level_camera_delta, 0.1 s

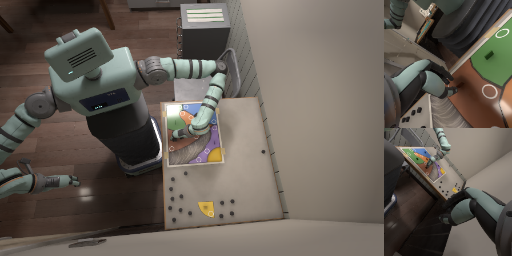R -414 854 107, 0 100 1, 100 0 9, 15, tips 13 25 105, 18 53 105, 3 54 105. L -25 1091 368, -3 100 -3, 99 3 13, 16, tips 12 -25 104, 18 -53 106, 3 -53 105. Base. Camera 1137, 4 93 36, 100 -4 0

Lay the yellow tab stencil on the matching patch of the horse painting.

R500500500500500500499t500501500m500500500 L511490471500482500499t500500500i500500500m500500500 B500500500
